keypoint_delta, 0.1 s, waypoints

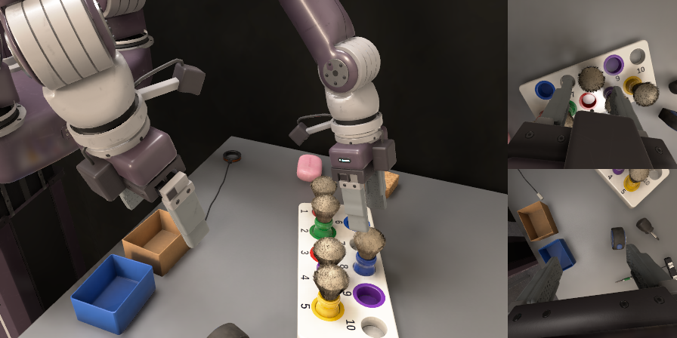R -104 303 393, 19 95 25, 77 1 -63, 94. L 171 407 528, 21 97 -16, -58 -1 -81, 57. Camera 545, 0 53 85, 100 0 0

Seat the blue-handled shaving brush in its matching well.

R500500500500500500500499500 L504516498500499501500499501
